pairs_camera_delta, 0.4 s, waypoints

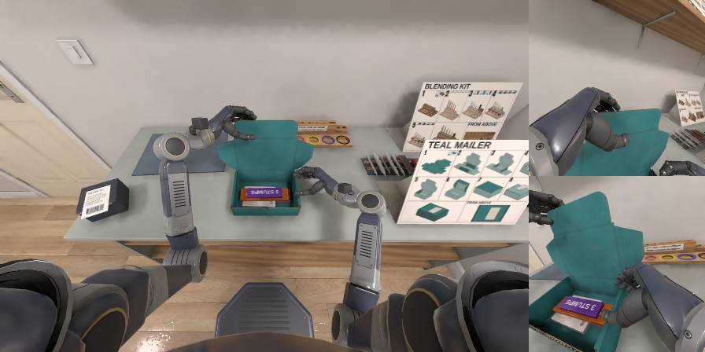R 122 28 637, -79 26 55, 0 -90 44, 55, tips 20 13 125, 21 83 126, 4 82 126, -13 83 122, -27 85 109. L -40 -152 544, 83 14 54, 0 97 -24, 49, tips 15 -15 125, 21 -79 126, 4 -79 125, -12 -80 122, -27 -82 109. Base. Head 0 52. Camera 607, 0 -62 -79

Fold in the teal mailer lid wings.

R: position x=+0 y=+2 z=+3 rotation rx=-0.1 ry=+0.4 rz=-0.3 grip=+4 thumb thumb_x=-11 thumb_y=-4 thumb_z=-1 index index_x=+0 index_y=+0 index_z=+0 middle middle_x=+0 middle_y=+1 middle_z=+0 ring ring_x=+0 ring_y=+0 ring_z=+0 little little_x=+0 little_y=+0 little_z=+0 | L: position x=+5 y=-2 z=+9 rotation rx=-0.1 ry=+0.0 rz=+0.0 grip=+1 thumb thumb_x=+0 thumb_y=+0 thumb_z=+0 index index_x=+0 index_y=+0 index_z=+0 middle middle_x=+0 middle_y=+0 middle_z=+0 ring ring_x=+0 ring_y=-1 ring_z=+0 little little_x=+0 little_y=+0 little_z=+0 | base forward=+0 left=+0 turn_left=+0.0
